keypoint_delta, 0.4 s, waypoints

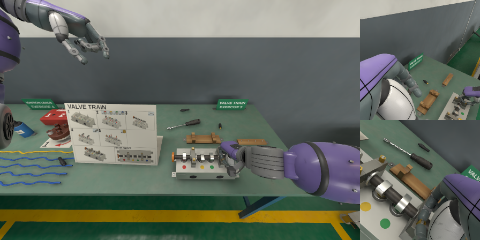R 181 468 260, -1 100 4, -16 -4 99, 0, tips 17 36 106, 19 55 108, 6 44 63, -10 42 56. L -224 87 345, 49 77 -40, -64 0 -77, 25, tips 15 -19 125, 15 -75 125, 6 -43 74, -10 -40 66. Base. Head 0 42. Camera 575, 0 67 74, 100 0 0

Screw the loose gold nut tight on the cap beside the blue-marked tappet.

R496498498496500502520500498t501508496i502491495m500500500r500499501 L499501499504499504498499497t500500500i500500500m500500500r500500500 B500500500 E497496
